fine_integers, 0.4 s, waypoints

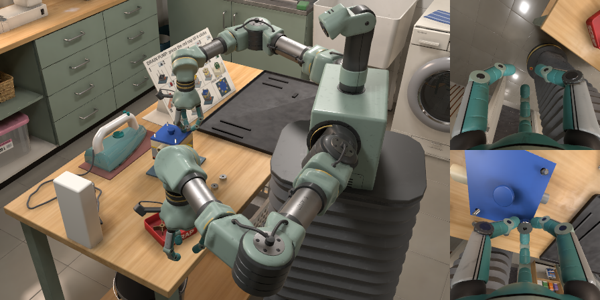R 543 -193 156, 1 0 -100, -37 -93 0, 19, tips 0 -18 146, 15 10 146, -15 8 146. L 335 403 225, 0 0 -100, 71 -70 0, 37, tips 0 27 146, 23 -13 146, -23 -13 146. Base. Camera 15 1153 1060, 23 -79 -57, -96 -28 0
54324,-19337,15645,30816,-5968,90,1931,0,-1844,14624,1476,1034,14608,-1455,777,14620,33547,40304,22489,-28949,-12165,2,3744,0,2685,14622,2298,-1312,14625,-2330,-1333,14646,0,0,0

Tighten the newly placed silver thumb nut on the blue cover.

54486,-19485,15691,22666,-21748,79,526,0,-683,14139,65,-46,13707,84,-12,13805,33613,40275,22478,-28954,-12268,30,3742,0,2630,14622,2303,-1322,14620,-2325,-1272,14639,-2,-4,-3
